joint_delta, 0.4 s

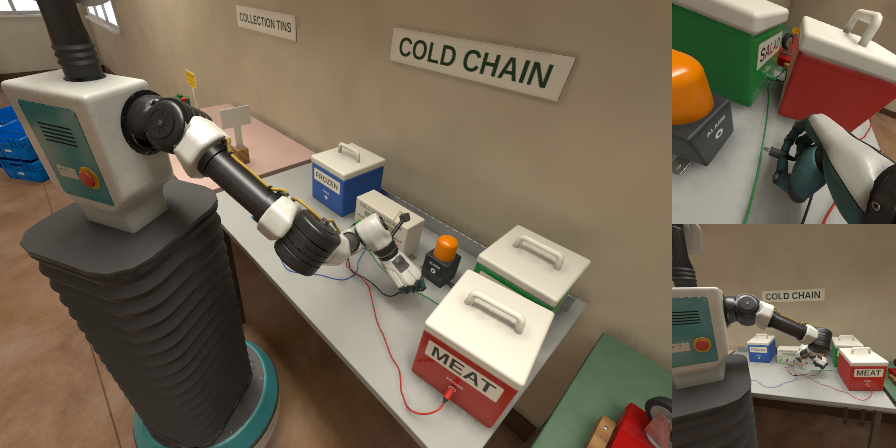R joints -33 62 90 18 -71 150, 230 -678 53, 28 -19 -94, -54 -84 0, 1, tips 18 34 106, 20 56 108, 6 45 63, -10 43 56, -22 42 51. Torso joints 447. Base. Camera -489 -670 771, 76 25 -60, 34 -94 4

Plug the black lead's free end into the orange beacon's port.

R501500499500501500499t502507497i501491495m500500500r500500500l500500500 B500499500
